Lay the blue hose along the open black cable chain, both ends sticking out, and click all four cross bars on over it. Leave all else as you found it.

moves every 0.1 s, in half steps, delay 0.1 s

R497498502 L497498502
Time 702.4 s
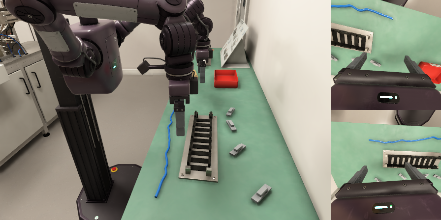C529 R507579376500600500506500600110e431498380 L536589482500600500506500600110e493510543

R497494502 L497494502
R497484502e508486501 L497484502e501488494
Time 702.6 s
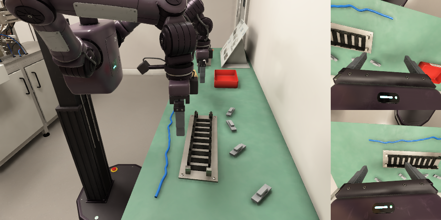C529 R507579376500600500506500600110e431498380 L536589482500600500506500600110e493510543

R498470501e507470500 L497472502e502474496
R498458504e508460501 L498458504e502462496
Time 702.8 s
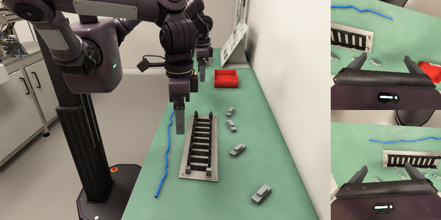C529 R507577376500600500506500600110e431497380 L536587482500600500506500600110e493509543

R497448502e508456504 L498450504e500458493
R497446502e506454505 L498446501e499456491
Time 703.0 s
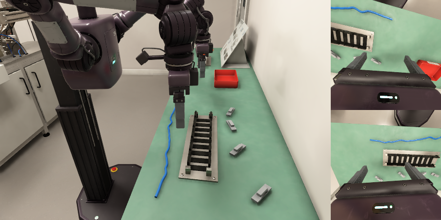C529 R507572376500600500506500600110e431492380 L536582482500600500506500600110e493504543

R497452502e507456503 L497454502e500460493
R497458502e508460501 L497460502e501462494
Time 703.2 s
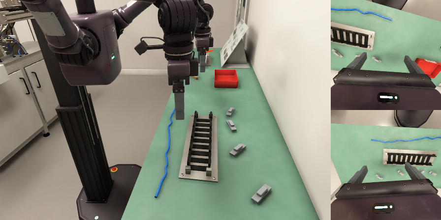C529 R507566376500600500506500600110e431487380 L536576482500600500506500600110e493499543

R498460501e508460501 L498460501e501464494
R500460503e508460501 L498460501e501462494
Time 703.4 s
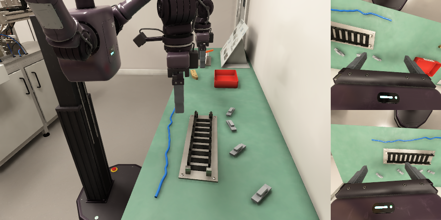C529 R507562376500600500506500600110e431483380 L536572482500600500506500600110e493495543

R498458504e508460501 L498458504e501462494
R497458502e506460501 L498458504e501462494
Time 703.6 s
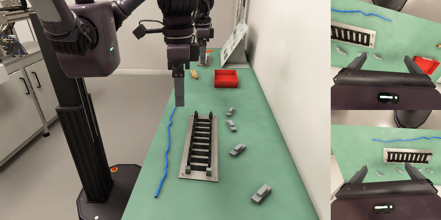C529 R507557376500600500506500600110e431478380 L536568482500600500506500600110e493490543

R497458502e506460501 L497458502e501462494
R497458502e508460501 L497460502e501462494
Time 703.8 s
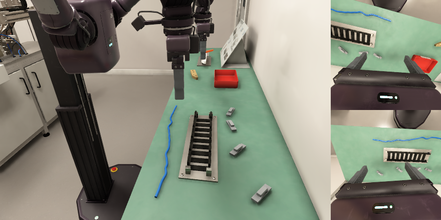C529 R507553376500600500506500600110e431474380 L536563482500600500506500600110e493486543

R497464502e507462500 L497464502e504466495
R497474502e509468496 L497474502e505472497
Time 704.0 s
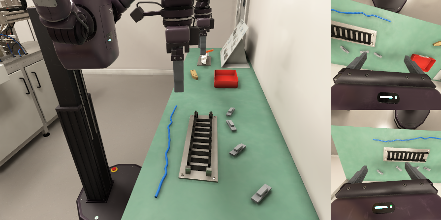C529 R507548376500600500506500600110e431469380 L536559482500600500506500600110e492481543

Re508484497 Le504486495
R500496503
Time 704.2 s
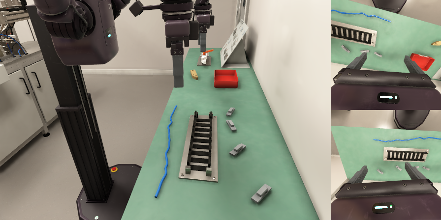C529 R507546376500600500506500600110e431466380 L536556482500600500506500600110e493478543

hold
hold
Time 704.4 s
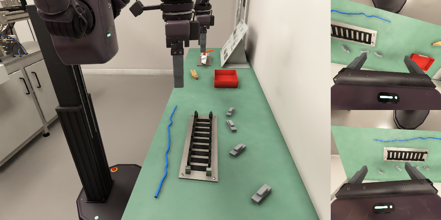C529 R507546376500600500506500600110e431465379 L536557482500600500506500600110e493477543

hold
R495496503
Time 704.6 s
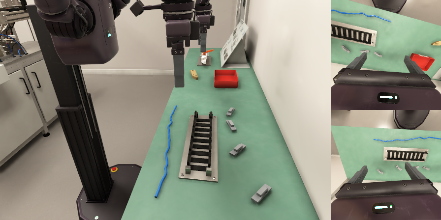C529 R507546376500600500506500600110e431465380 L536557482500600500506500600110e493477543

R493498500
R491502494
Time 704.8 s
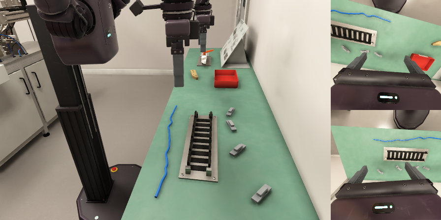C529 R507546376500600500506500600110e431465380 L536557482500600500506500600110e493477543

R485508486500502497500
R478514476500504497500
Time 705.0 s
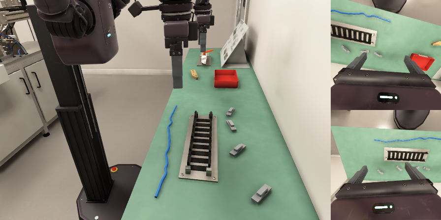C529 R506547375500600500506500600110e431465379 L536556482500600500506500600110e493477543

R469520470502504499500 L497498502
R464528467502504499500
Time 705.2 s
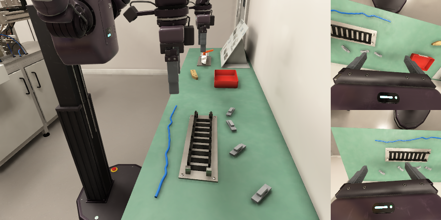C529 R504549372501600501508499600110e428467377 L536557482500600500506500600110e493477543

R460540467503504498500
R454550474504502499500
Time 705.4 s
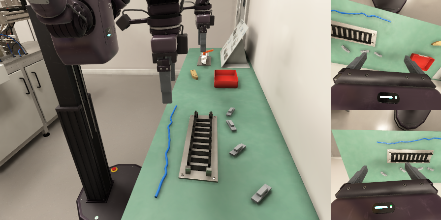C529 R500553368502600502510498600110e425470375 L536556482500600500506500600110e493477543

R452562480507500500500
R454572491507496500500e471556466
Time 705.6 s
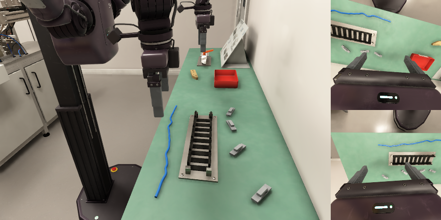C529 R495559365502600504510496599110e420474371 L536556482500600500506500600110e493477543

R456582507508492501500e477568465
R460588523511488502500e481574467
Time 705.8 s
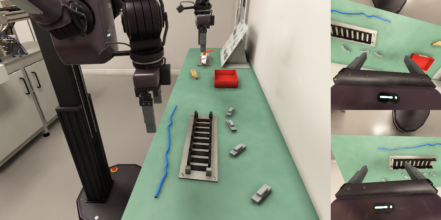C529 R490568364502600508508492599110e416480368 L536556482500600500506500600110e493477543

R467594540513484501500e488582469
R477596561513478501500e499588471
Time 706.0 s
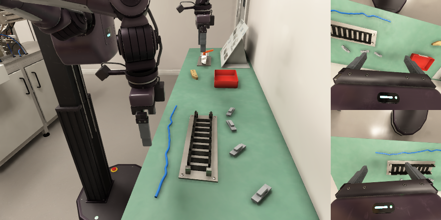C529 R486578367501599513503487599110e414488364 L536556482500600500506500600110e493477543

R485594579510472500500e511592475
R493586593510466500500e525586480
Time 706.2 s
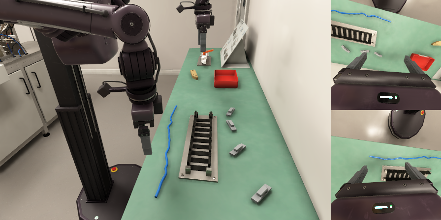C529 R484589374499598518494482598110e413497361 L536556482500600500506500600110e493477543

R497576606510462497500e537586486
R500566610508456497500e544582493
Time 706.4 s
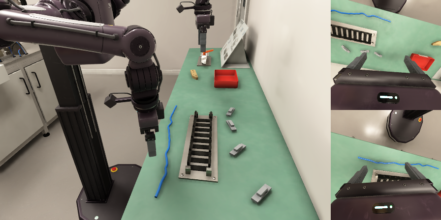C529 R484599385496598521481478596110e416506359 L536557482500600500506500600110e493477543

R507552613505452494500e558574498
R501546612503450493500e563564502
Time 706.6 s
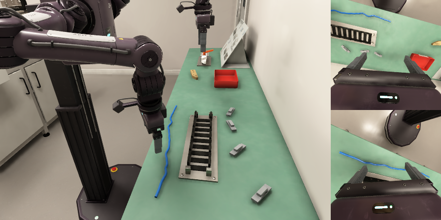C529 R484606397494597523463476590110e420515358 L536556482500600500506500600110e493477543

R504534605499448491500e569548507
R503522594496448491500e575536513
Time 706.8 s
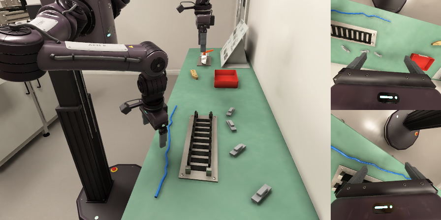C529 R485611409492597522446477581110e426522359 L536557482500600500506500600110e493477543

R497518583494450492500e575522516
R497514571493450490500e572512518
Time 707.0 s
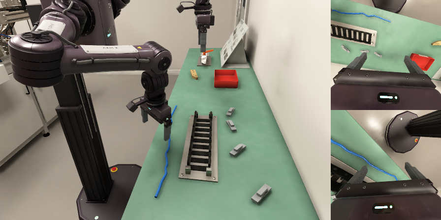C529 R485613419492598519430481569110e435526360 L536556482500600500506500600110e493477543

R497508558492452489500e566506520
R496504547490456490500e561502520
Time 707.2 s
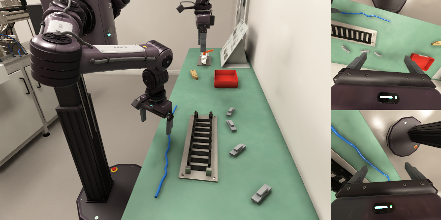C529 R485615426492599514417486555110e442527362 L536556482500600500506500600110e493477543

R497502534489462491500e557496521
R497500524489466491500e548492520
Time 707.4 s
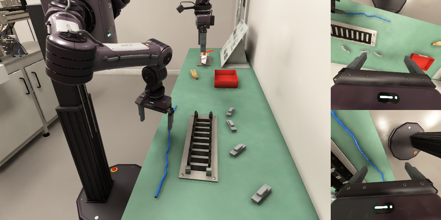C529 R485615430494599510409491541110e449528364 L536557482500600500506500600110e493477543

R497500517490470490500e537490518
R496500512493476493500e530490515
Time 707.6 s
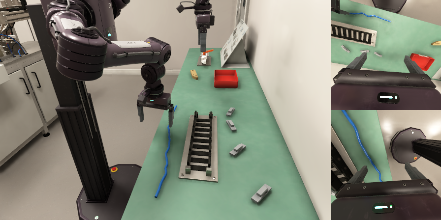C529 R485615433497600505405495529110e454527366 L536556482500600500506500600110e493477543

R497498510494482495500e525488511
R499498506495488496500
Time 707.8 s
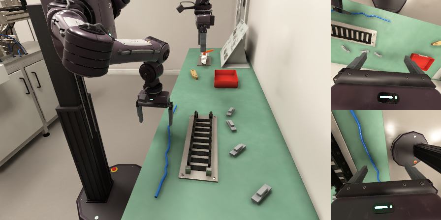C529 R485616434499600502402498521110e457525368 L536557482500600500506500600110e493477543

hold
hold
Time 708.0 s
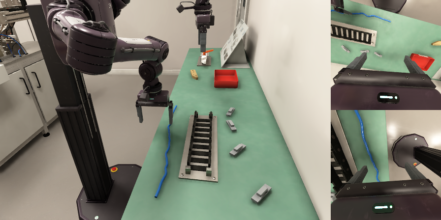C529 R485615434500600500402500518110e459525369 L536556482500600500506500600110e493477543

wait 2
R497498502
R495496503
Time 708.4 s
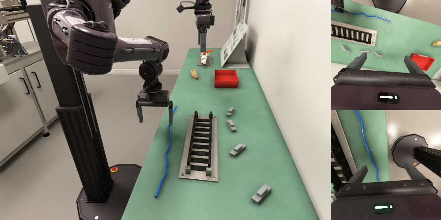C529 R485616434500600500402500518110e460525369 L536556482500600500506500600110e493477543

hold
R498498504
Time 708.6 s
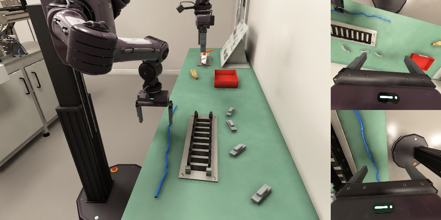C529 R485615434500600500402500518110e460525369 L536556482500600500506500600110e493477543

hold
hold
R498498501500500500460 L486512515500510500460e498496514
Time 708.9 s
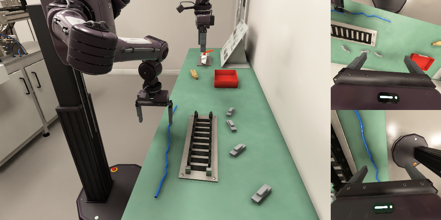C529 R485615434500600500402500518110e460525369 L536556482500600500506500600110e493477543

R498498501500500500460 L470528531500522500460e494490533
R497498502500500500460 L456542548499536498460e497496554
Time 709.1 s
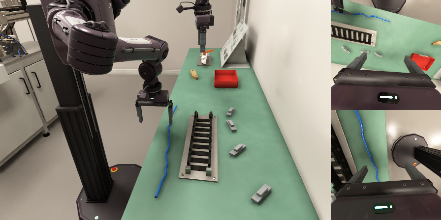C529 R485615434500600501402500518110e460525369 L535558483500600500509500600110e493477544

L445554561499546498500e499506567
L438564568498552501500e501518573
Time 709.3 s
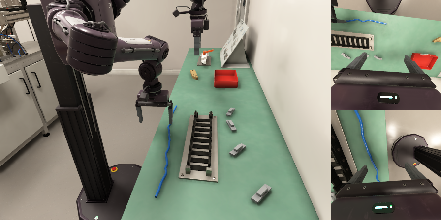C529 R485615434500600501402500518110e460524369 L531562487500600500522500597110e492476551

R500500503497500500460 L437568570500554503500e501524570
R498500501497500500460 L437568570500556500500
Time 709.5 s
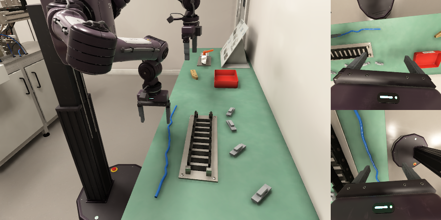C529 R484615434500600501402500518086e459524369 L524569495500600500541500591110e492477559

R498498501500500500463 L437568570500556500460
L434568569500556500460
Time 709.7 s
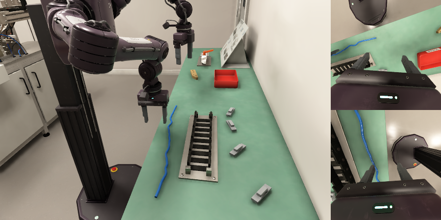C529 R485615434500600500402500518057e460524369 L517577502500600500560500580087e491480567

R498498501 L432568570500554500462
L433568572500554500500
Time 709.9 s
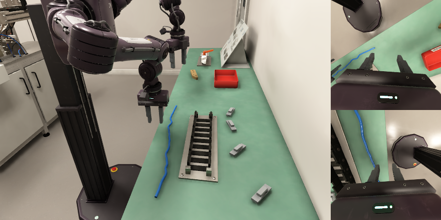C529 R484615434500600500402500518035e460524369 L510585510500600500576500565059e490482574

L435568571500556500500e487546558
L435568568500556500500e487580571
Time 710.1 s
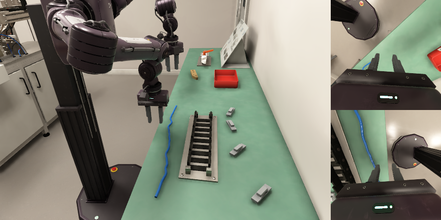C529 R484615434500600500402500518035e460524369 L503593517500600499588500548035e488485580

L437568570500556500500e477600578
L440562567500552500500e461596579
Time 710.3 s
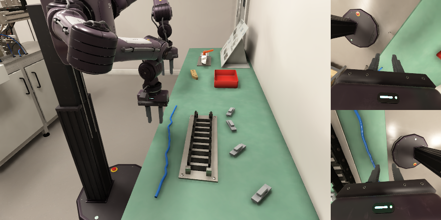C529 R484615434500600500402500518035e460525369 L496600525500600499596500528035e487494588

L442556561502548499500e454582567
L455546547502538499500e461558545
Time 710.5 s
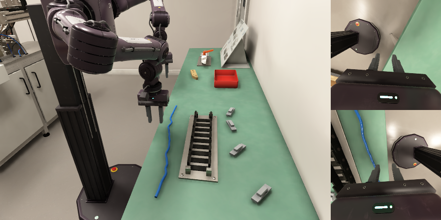C529 R485615434500600500402500518035e460525369 L489608532500600499600501509035e482504598

L469532532500526500500e469534529
L484514516500514500500e483516514
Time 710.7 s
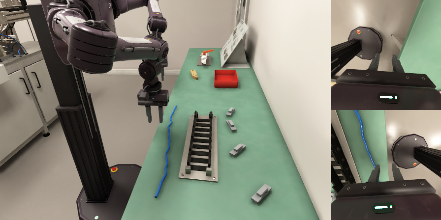C529 R484615435500600500402500518035e460525369 L484613538500600500600500493035e477511603

Le495508503
L499500498
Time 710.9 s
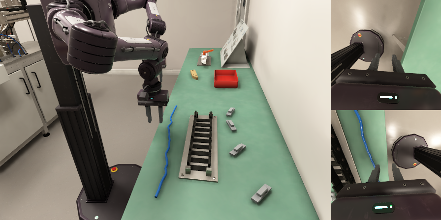C529 R484615435500600500402500518035e460525369 L482615540500600499599500487035e475513605

hold
L497498500
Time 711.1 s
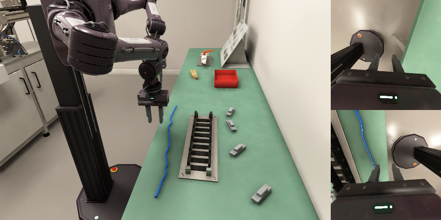C529 R485615434500600500402500518035e460525369 L482615540500600500599500487035e474514606

hold
R497500500 L496498501
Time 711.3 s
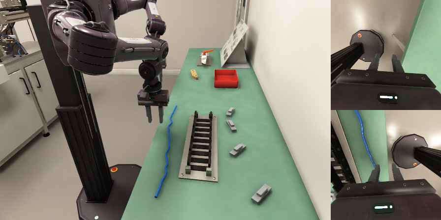C529 R485615434500600500402500518035e460525369 L482615539500600500599500487035e474514606

hold
R497500500
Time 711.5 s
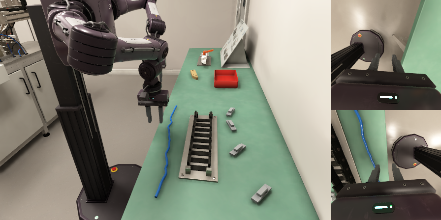C529 R485615434500600500402500518035e460525369 L482615540500600500599500487035e474514606

hold
hold
B501497499
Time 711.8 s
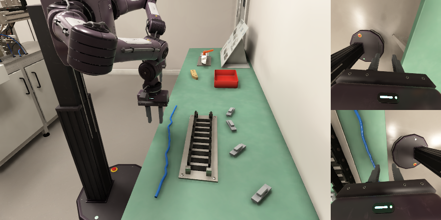C529 R484615434500600500402500518035e460525369 L482615540500600500599500487035e474514606

B505488496
B510476491
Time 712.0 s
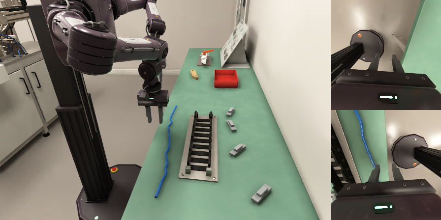C529 R484615434500600500402500518035e460525368 L482615539500600499599500487035e475514605

B515464487
B518454483
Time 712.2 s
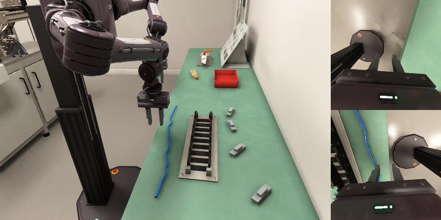C529 R486615427500600499402500520035e460525363 L485615532500600499599500486035e478514599

B521447481
B522444480
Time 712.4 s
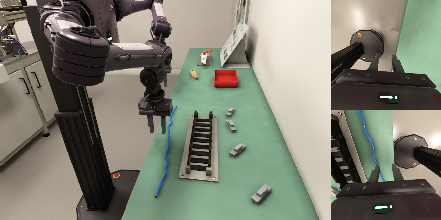C529 R488615413500600500403500522035e460525352 L490615518500600499598500483035e484513587

B522444480
B521447481
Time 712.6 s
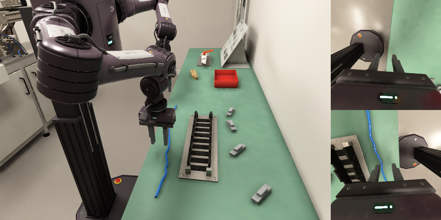C529 R490616397500600500403500526035e460525337 L495615502500600500598500480035e491514572

B519453483
B515461485
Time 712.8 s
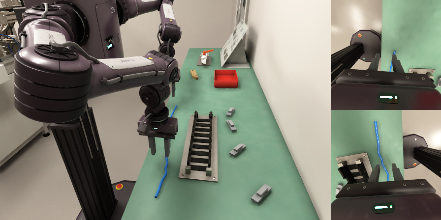C529 R491615383500600500404500528035e459525324 L499615488500600500597500477035e497514558

B511472489
B506485494
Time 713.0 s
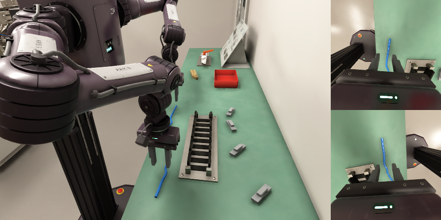C529 R491616372500600500405500530035e458525313 L502615477500600500597500475035e502514547

hold
hold
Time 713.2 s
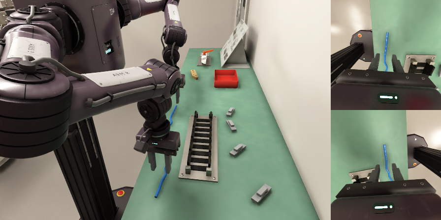C529 R491616369500600501405500531035e458525309 L503615474500600500597500474035e503514542

hold
hold
